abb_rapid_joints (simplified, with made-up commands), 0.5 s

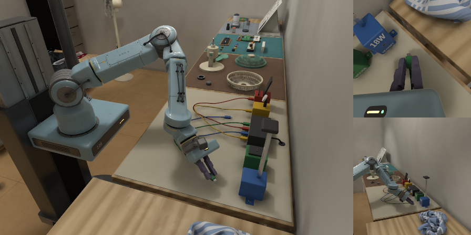R joints -39 68 -65 117 -20 -35 -83, 639 -128 54, 67 -46 -59, -56 -83 1, 13. Torso joints 468. Base. Camera 718 -631 608, -28 78 -56, 95 32 -2
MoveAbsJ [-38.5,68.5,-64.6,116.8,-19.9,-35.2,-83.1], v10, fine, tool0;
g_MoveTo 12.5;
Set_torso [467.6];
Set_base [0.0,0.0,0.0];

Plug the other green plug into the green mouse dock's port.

MoveAbsJ [-41.7,65.3,-65.0,118.1,-19.6,-51.9,-88.5], v200, fine, tool0;
g_MoveTo 0.0;
Set_torso [468.5];
Set_base [0.0,-0.2,0.0];
